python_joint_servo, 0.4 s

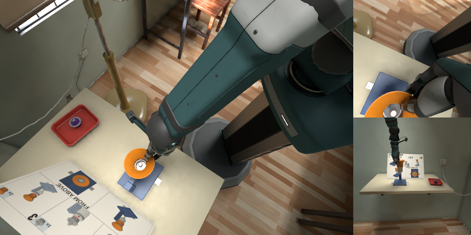R joints -14 39 113 28 168, 529 107 212, 54 26 -80, -72 -35 -60, 1, tips 15 38 125, 21 55 126, 4 53 126. Torso joints 799. Base. Camera 531 220 787, -18 -36 -92, -97 20 11
arm.servo_j([-0.240, 0.686, 1.964, 0.489, 2.928])
arm.gripper.move(0.001)
arm.move_thumb(0.015, 0.038, 0.125)
arm.move_index(0.021, 0.055, 0.126)
arm.move_middle(0.004, 0.053, 0.126)
torso.move(0.799)
base.move(0.000, 0.000, 0.000)

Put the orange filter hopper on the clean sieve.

arm.servo_j([-0.240, 0.687, 1.961, 0.489, 2.928])
arm.gripper.move(0.015)
arm.move_thumb(0.015, 0.031, 0.125)
arm.move_index(0.021, 0.063, 0.126)
arm.move_middle(0.004, 0.063, 0.126)
base.move(0.000, 0.000, -0.001)
